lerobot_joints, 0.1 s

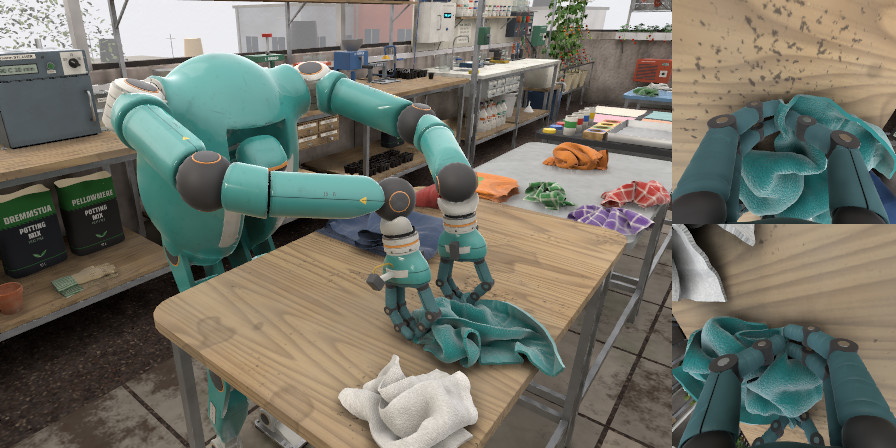R joints 90 29 -71 64 66 -75 -122, 634 -55 820, 27 -1 -96, -96 4 -27, 0, tips 0 -7 141, 12 8 144, -12 7 144. L joints 91 31 -71 58 -108 78 58, 638 99 815, 17 4 -98, 97 19 17, 1, tips 0 8 141, 12 -10 144, -12 -10 144. Torso joints 447. Base. Camera 1027 -635 1317, -65 65 -39, 71 71 -1
{"right_j1.pos": 90.3, "right_j2.pos": 29.3, "right_j3.pos": -70.6, "right_j4.pos": 64.3, "right_j5.pos": 65.9, "right_j6.pos": -75.2, "right_j7.pos": -122.3, "right_grip.pos": 0, "right_thumb_x.pos": 0.0, "right_thumb_y.pos": -7.0, "right_thumb_z.pos": 141.2, "right_index_x.pos": 11.5, "right_index_y.pos": 8.0, "right_index_z.pos": 143.8, "right_middle_x.pos": -11.5, "right_middle_y.pos": 7.5, "right_middle_z.pos": 144.2, "left_j1.pos": 91.0, "left_j2.pos": 30.8, "left_j3.pos": -71.3, "left_j4.pos": 57.7, "left_j5.pos": -107.7, "left_j6.pos": 77.6, "left_j7.pos": 58.2, "left_grip.pos": 1, "left_thumb_x.pos": 0.0, "left_thumb_y.pos": 8.0, "left_thumb_z.pos": 141.5, "left_index_x.pos": 11.5, "left_index_y.pos": -10.4, "left_index_z.pos": 144.4, "left_middle_x.pos": -11.5, "left_middle_y.pos": -10.4, "left_middle_z.pos": 144.1, "t1.pos": 447.0, "forward.pos": 0.0, "left.pos": 0.0, "turn_left.pos": 0.0}

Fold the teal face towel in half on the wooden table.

{"right_j1.pos": 90.1, "right_j2.pos": 29.5, "right_j3.pos": -70.8, "right_j4.pos": 64.6, "right_j5.pos": 65.1, "right_j6.pos": -74.6, "right_j7.pos": -122.0, "right_grip.pos": 0, "right_thumb_x.pos": 0.0, "right_thumb_y.pos": 8.0, "right_thumb_z.pos": 134.2, "right_index_x.pos": 11.5, "right_index_y.pos": -5.0, "right_index_z.pos": 138.8, "right_middle_x.pos": -11.5, "right_middle_y.pos": -6.3, "right_middle_z.pos": 138.1, "left_j1.pos": 90.7, "left_j2.pos": 31.2, "left_j3.pos": -71.9, "left_j4.pos": 59.0, "left_j5.pos": -109.2, "left_j6.pos": 76.6, "left_j7.pos": 59.5, "left_grip.pos": 0, "left_thumb_x.pos": 0.0, "left_thumb_y.pos": -8.0, "left_thumb_z.pos": 133.5, "left_index_x.pos": 11.5, "left_index_y.pos": 4.6, "left_index_z.pos": 138.4, "left_middle_x.pos": -11.5, "left_middle_y.pos": 3.2, "left_middle_z.pos": 138.1, "t1.pos": 446.7, "forward.pos": 0.0, "left.pos": 0.0, "turn_left.pos": 0.0}
